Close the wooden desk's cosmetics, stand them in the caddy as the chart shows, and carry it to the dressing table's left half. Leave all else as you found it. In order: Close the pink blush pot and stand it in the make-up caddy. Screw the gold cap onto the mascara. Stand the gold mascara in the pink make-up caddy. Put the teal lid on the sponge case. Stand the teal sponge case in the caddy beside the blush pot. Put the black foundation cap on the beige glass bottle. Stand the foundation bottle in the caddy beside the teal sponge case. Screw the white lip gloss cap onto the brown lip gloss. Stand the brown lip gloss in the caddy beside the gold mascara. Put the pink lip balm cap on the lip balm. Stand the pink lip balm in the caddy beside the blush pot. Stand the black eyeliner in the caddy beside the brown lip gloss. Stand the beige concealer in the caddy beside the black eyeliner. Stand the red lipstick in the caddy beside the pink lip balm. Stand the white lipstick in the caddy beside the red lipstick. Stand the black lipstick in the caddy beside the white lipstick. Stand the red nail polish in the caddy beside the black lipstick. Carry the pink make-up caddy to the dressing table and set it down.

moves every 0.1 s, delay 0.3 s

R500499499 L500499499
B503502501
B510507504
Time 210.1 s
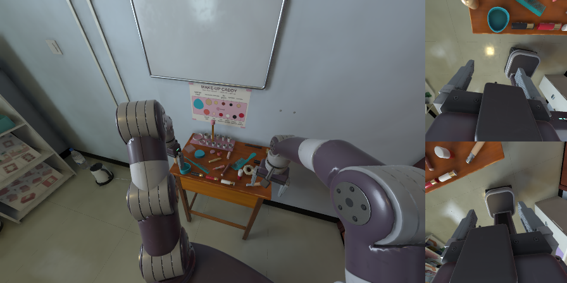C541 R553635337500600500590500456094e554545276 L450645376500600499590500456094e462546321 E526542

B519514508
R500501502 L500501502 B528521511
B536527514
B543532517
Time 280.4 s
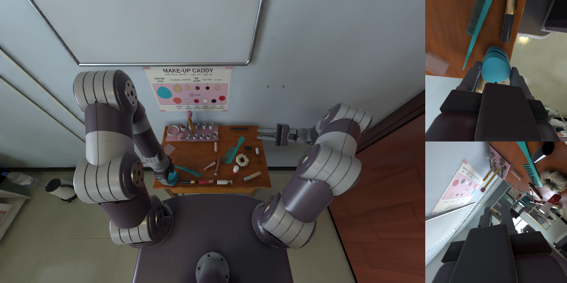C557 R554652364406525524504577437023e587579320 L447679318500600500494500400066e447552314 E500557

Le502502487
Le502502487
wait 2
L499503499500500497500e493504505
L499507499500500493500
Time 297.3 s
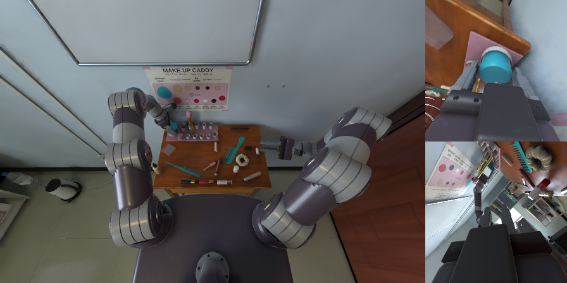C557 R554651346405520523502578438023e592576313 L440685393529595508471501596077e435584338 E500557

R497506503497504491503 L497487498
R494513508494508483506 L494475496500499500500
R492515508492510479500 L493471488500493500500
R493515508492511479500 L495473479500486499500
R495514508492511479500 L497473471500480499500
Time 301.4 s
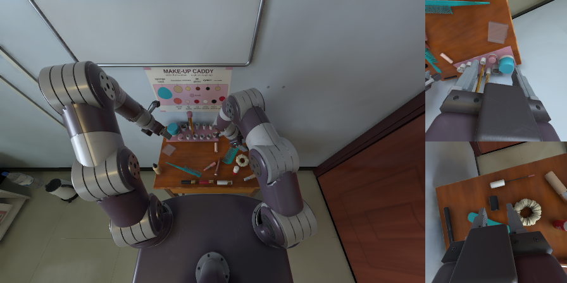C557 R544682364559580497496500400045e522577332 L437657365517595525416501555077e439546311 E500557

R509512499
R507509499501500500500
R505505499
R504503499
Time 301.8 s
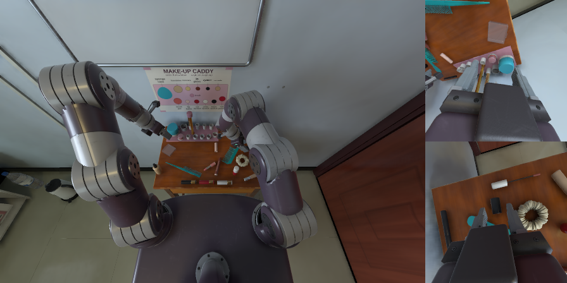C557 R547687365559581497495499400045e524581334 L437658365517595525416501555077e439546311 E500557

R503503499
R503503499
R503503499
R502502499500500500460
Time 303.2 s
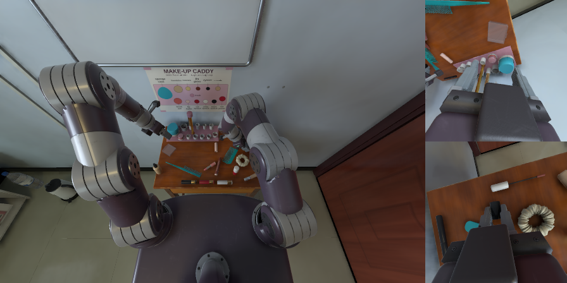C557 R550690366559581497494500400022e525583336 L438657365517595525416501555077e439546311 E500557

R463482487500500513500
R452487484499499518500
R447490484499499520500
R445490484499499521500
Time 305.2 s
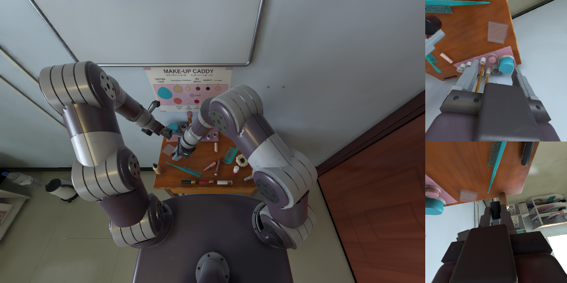C557 R448660337439579494507498400022e510560309 L437657365517595525416501555077e439546311 E500557

R479501497499500509500
R492502500500500505500
hold
R500499499
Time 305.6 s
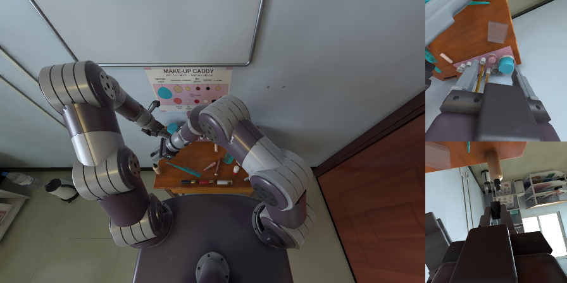C557 R430655333422562491510499401022e505566308 L438657365517595525416501555077e439546311 E500557

hold
hold
hold
hold
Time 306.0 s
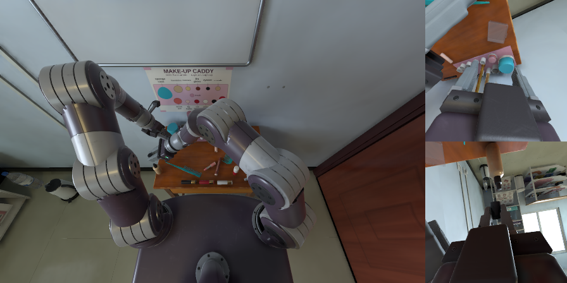C557 R428656333421560491510499401022e504567308 L438657365517595525416501555077e439546311 E500557

R501504495
R501510492501500501500
R500512490
R500511491
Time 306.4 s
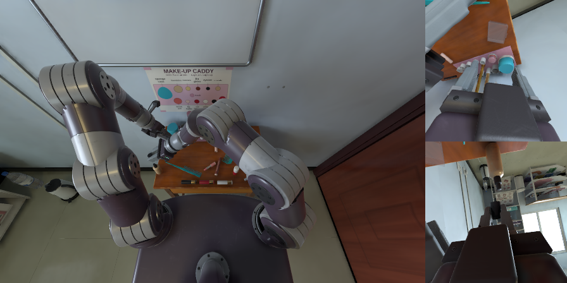C557 R428657332421560491510499401022e504567308 L438657365517595525416501555077e439546311 E500557

R501510494
R501508498
R502507499
R502506499
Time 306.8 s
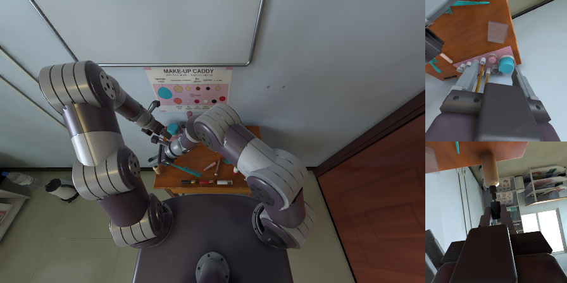C557 R428662330420559492510500401022e503570308 L438657365517595525416501555077e439546311 E500557

R501506499
R500506499
R501505499
R502506499
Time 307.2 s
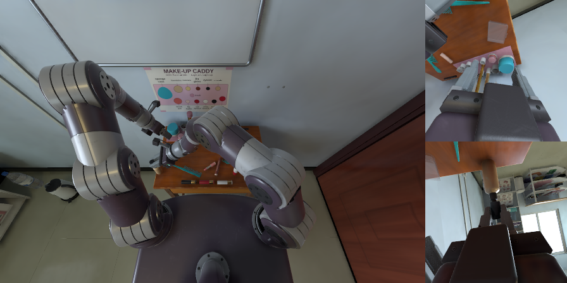C557 R428665329420560492510500401022e502572308 L438657365517595525416501555077e439546311 E500557

R501509499
R501511499
R501512499
hold
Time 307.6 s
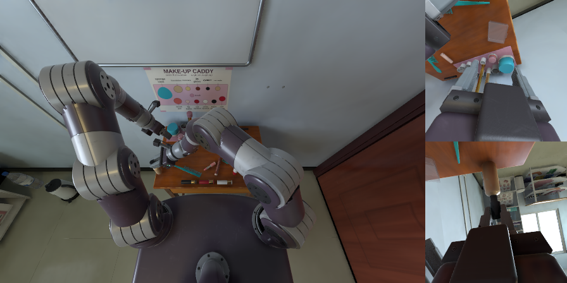C557 R427666330419558492510501401022e501574310 L437657366517595525416501555077e439546312 E500557

hold
hold
R503506498
R503503498
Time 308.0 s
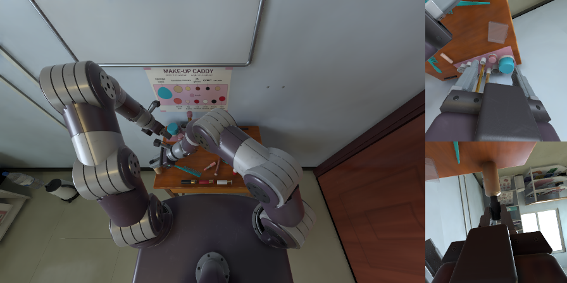C557 R427667330419558492510501401022e501575310 L437657366517595525416501555077e439546312 E500557

R502499499
R501496498
hold
hold
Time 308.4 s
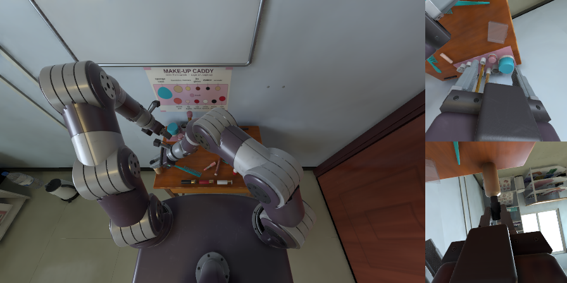C557 R428667330420559492510500401022e501574309 L437657365517595525416501555077e439546311 E500557

R501498499
L501499499
hold
hold
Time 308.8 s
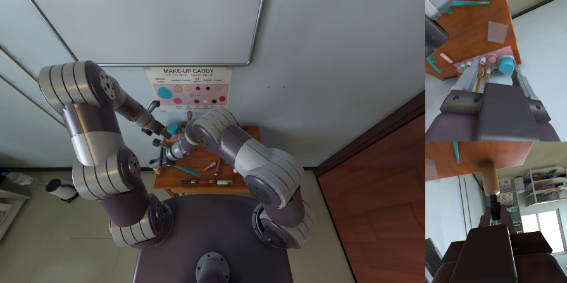C557 R428666329420560492510500401022e502573309 L438657365517595525416501555077e439546311 E500557

hold
R501500500499500507500
R501501500498500513500
R501500501499500510500
R500499500
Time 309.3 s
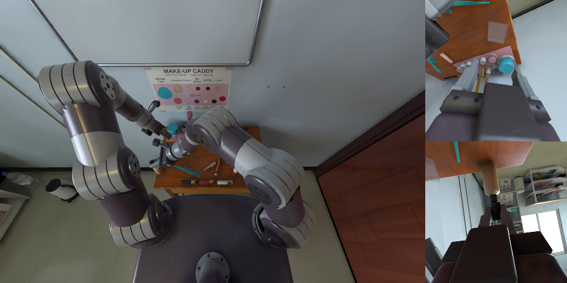C557 R428666329418557491510500401022e502574310 L438657365517595525416501555077e439546311 E500557

R501501499
R501503499
R501504499
R501506499
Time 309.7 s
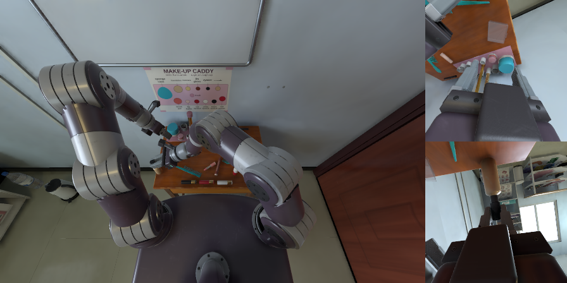C557 R428666330413549491511500401022e502578311 L438657365517595525416501555077e439546311 E500557

R501507499
hold
hold
R501502499
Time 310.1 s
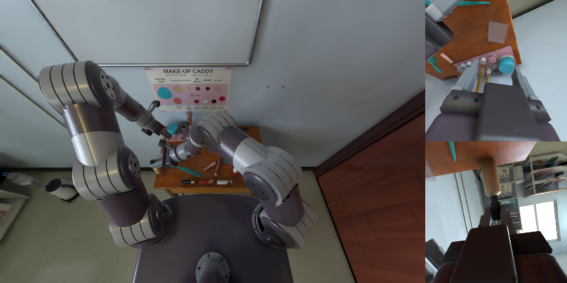C557 R428666330413548491511500401022e502579312 L437657366517595525416501555077e439546312 E500557

R501497499
R500496499
hold
hold
hold
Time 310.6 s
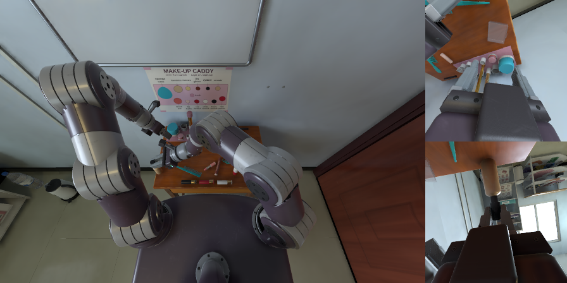C557 R428666330413549491510500401022e503577311 L438657365518595525416501555077e439546311 E500557

hold
hold
hold
R501499499500500496500
R501499499501500492500
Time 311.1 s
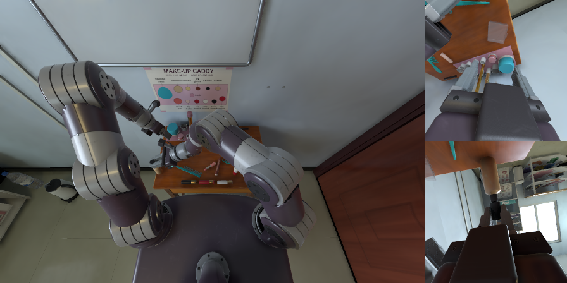C557 R428665330413549491510500401022e503577311 L438657365517595525416501555077e439546311 E500557

R500500498501500491500
R499500498501500492500
hold
hold
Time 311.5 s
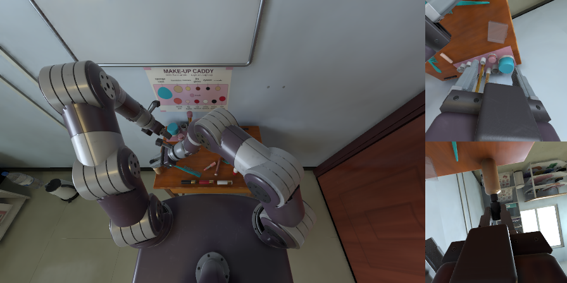C557 R428666330418557491510500401022e502574309 L438657365517595525416501555077e439546311 E500557

R501501499
hold
R501501499
R502500500
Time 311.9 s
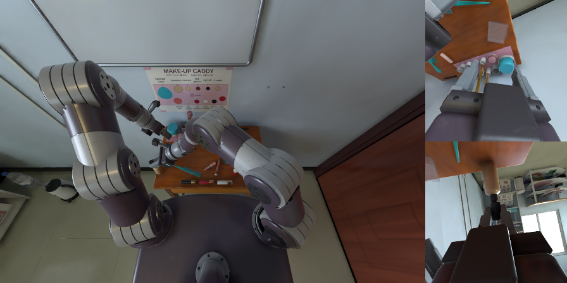C557 R427666330420560492510500401022e501573309 L438657365517595525416501555077e439546311 E500557

hold
R502499499
R502500499500500502500
R502500499499500504500
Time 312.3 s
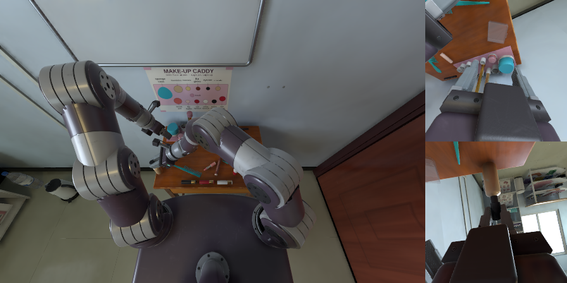C557 R428666330420560492510500401022e501574309 L438657365517595525416501555077e439546311 E500557

R502500500499500506500
R502500500500500506500
R501500499500501506500
R501501498500500505500
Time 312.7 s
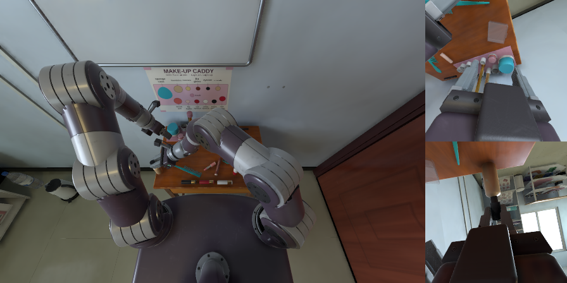C557 R428667330417556491510499401022e502576310 L438657365517595525416501555077e439546311 E500557

R501500499500500503500
hold
hold
hold
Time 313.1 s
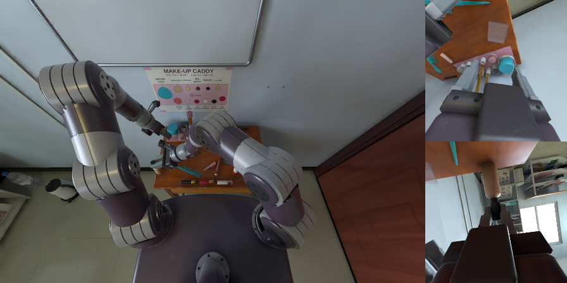C557 R428667330414550491510500401022e502578311 L438657365517595525416501555077e439546311 E500557

R501505499
R501511498
R501512499
R502512499
R502512498
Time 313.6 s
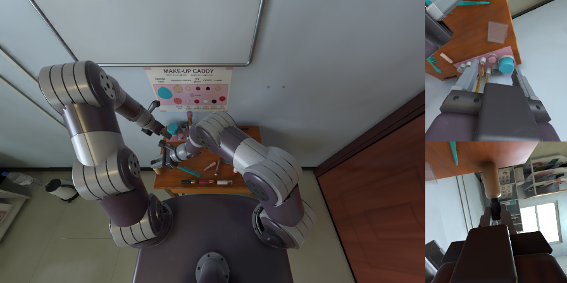C557 R428669330414550491510500400022e502580312 L438657365517595525416501555077e439546311 E500557

R501510499
R501504499
R501497499
R501490499
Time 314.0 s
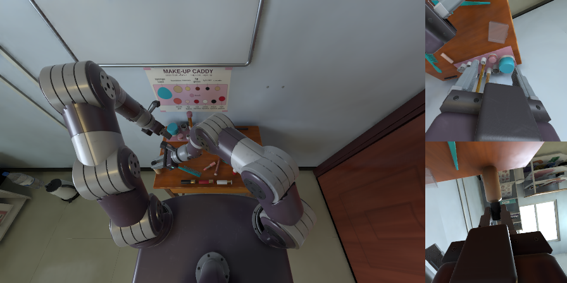C557 R428670331412547491510501401022e501582313 L437657366517595525416501555077e439546312 E500557

R501485499
R502488498
hold
hold
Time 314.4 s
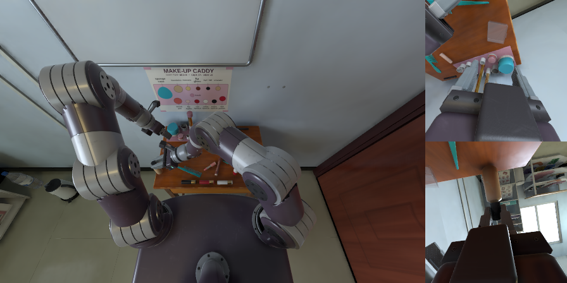C557 R428667330414550491510500400022e503578310 L438657365518595525416501555077e440546311 E500557

hold
hold
hold
hold
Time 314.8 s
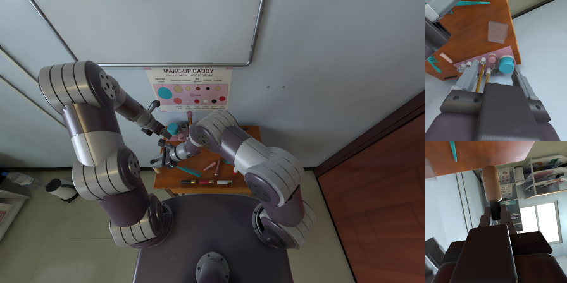C557 R428666330414550491510500400022e503577311 L438657365517595525416501555077e439546311 E500557

R501503499 L500494476499507506497
R501508499 L499488453497515512494
R501509498 L500484445496520516500
R501508498500500500510 L499483447494523518495
R502506502498500500509 L500485448491526519500
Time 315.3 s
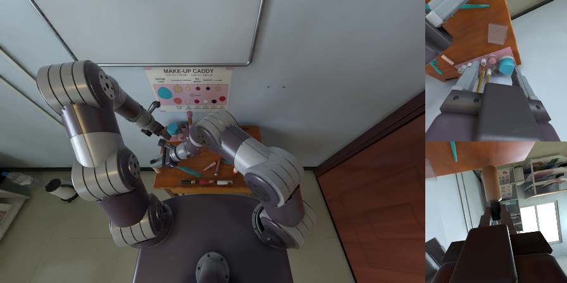C557 R429667329414550491510500401022e503578311 L437656358514596523421497561071e442541304 E500557

R502500504 L500487455490528521500
R508489504492498499500 L501491466492530522500
R521484503492498496500 L498496482494530523491
R535485511494500493500 L497508488493529523500
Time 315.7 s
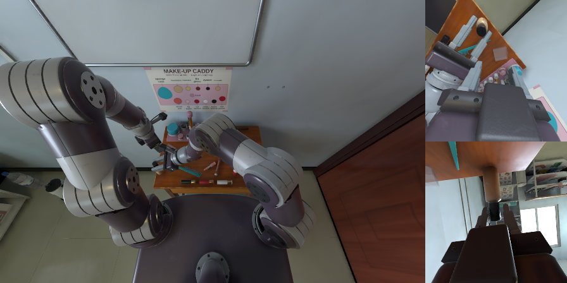C557 R430670330413549497508507401031e503580311 L436649340493599514449484584064e449534292 E500557

R544492519495502491500 L498518493494528523500
R548496523495504489500 L498531495495528522500
R550498521495505489500 L499542493495527520500
R550497520496505489500 L500548490495523517500
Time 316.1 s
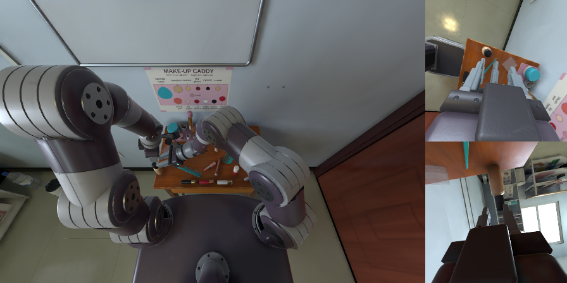C557 R440665334416554493508498400031e511572314 L435650331466593513496485599057e455536293 E500557

R551497518496505489500 L500546489497519514500
R552496515497506489500 L500528491498511508500
R553497513497507488500 L500509495
R554497512497507489500 L500501498500501500500
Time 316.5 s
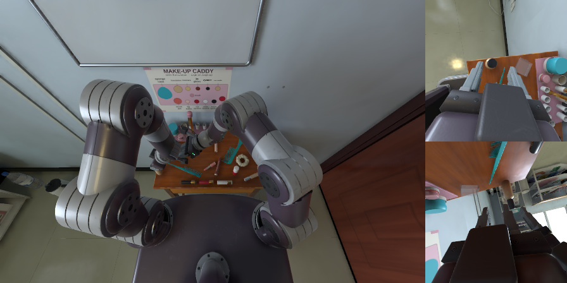C557 R461664344425566495499491400031e522565317 L434669328448582522535498594057e462557299 E500557

R554497509497507489500
R555497507498507489500
R555497505498507489500
R555497503498508489500
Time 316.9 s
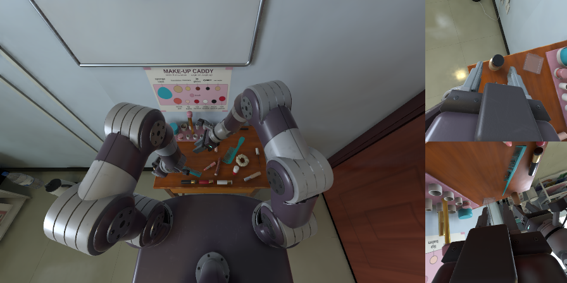C557 R484662350436576499487487402031e533558318 L434674327445580525541500591057e462560299 E500557

R555497501498508489500
R555496498498508489500
R555496496498509488500
R555497494499509488500
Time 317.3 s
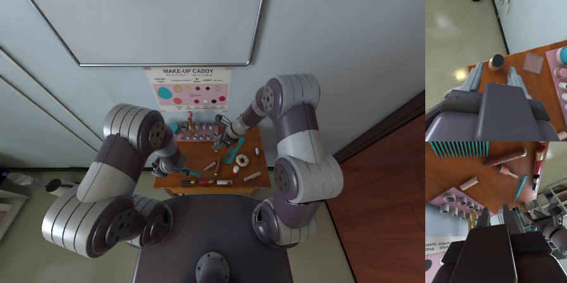C557 R505661353446584502476487404031e540554316 L434674327446580525541500591057e462560299 E500557

R554497492499509489500
R554496489499509489500
R554496488499509489500
R553496486500509489500 L500499499
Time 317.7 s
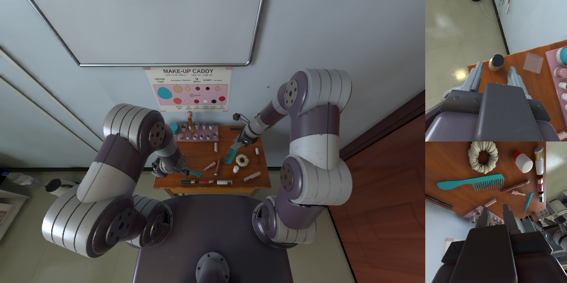C557 R532660352463593507459491409031e552547311 L434674327446580525541500591057e462560299 E500557

R549496485500509489500
R531497489
R510499495499502497500
hold
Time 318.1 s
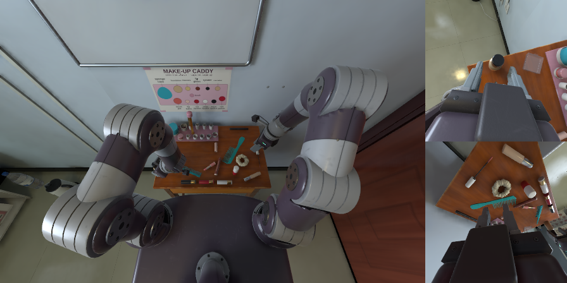C557 R552659348476597511448496415031e557544306 L434674327446580525541500591057e462560299 E500557

hold
hold
R500499498
hold
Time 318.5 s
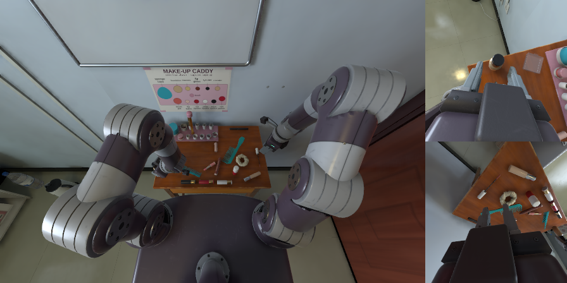C557 R560658346483598511443499418031e559543304 L434674327445580525541500591057e462560299 E500557

R499499498 L499500500
hold
hold
L500499499
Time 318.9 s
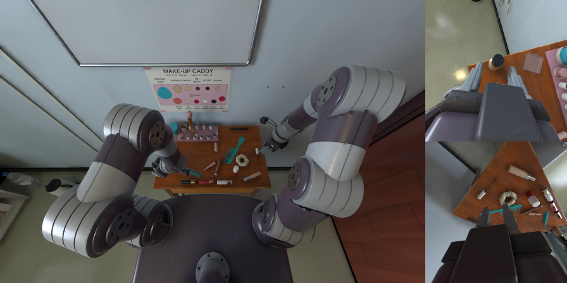C557 R560658346483598511443499418031e559543304 L434674327445580525541500591057e462560299 E500557

hold
L500502499
L500507498
L498511499
L494512501
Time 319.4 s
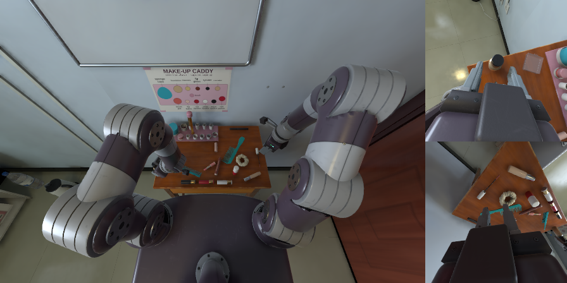C557 R560658346483598511443499418031e559543304 L434674327445580525541500591057e462560299 E500557

L492510502
L493508502
L496505501
hold
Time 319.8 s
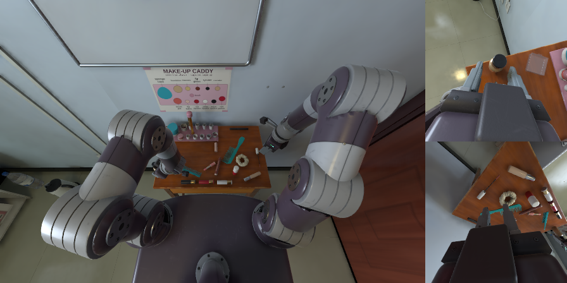C557 R560658346483598511443499418031e559543304 L432679327445580525541500591057e461564299 E500557

hold
L500499500501499501460
L500499500501499501460
L500499499500500500460
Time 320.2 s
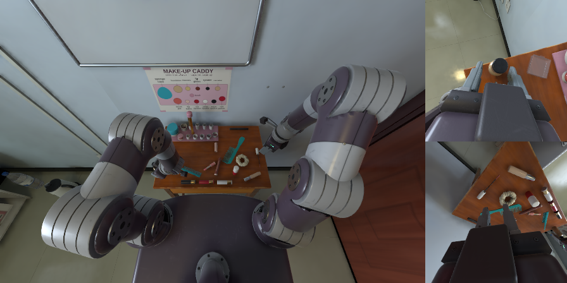C557 R560658346483598511443499418031e559543304 L431681328446580525541500591057e460567300 E500557

L500499499500500499490
L500499499500500500490
L500499499500500500490
hold
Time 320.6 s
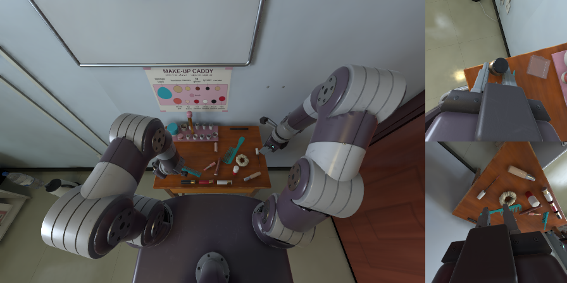C557 R560658346483598511443499418031e559543304 L431681328445580525540500591032e460567300 E500557

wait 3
L500487501500501500500
L503475506499504499500
L511478520496511495500
L519486535494519491500
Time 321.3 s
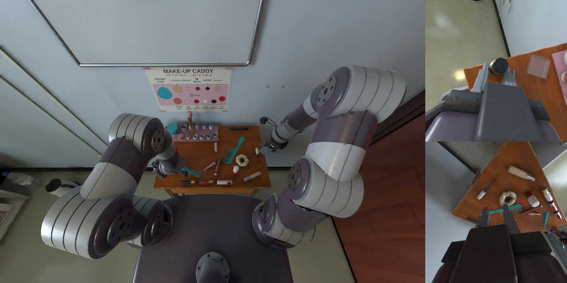C557 R560658346483598511443499418031e559543304 L431681328445580524540500591032e460567300 E500557

L523491544494525490500
L523492547495529490500
L520491546496531490500
L517489545498533491500
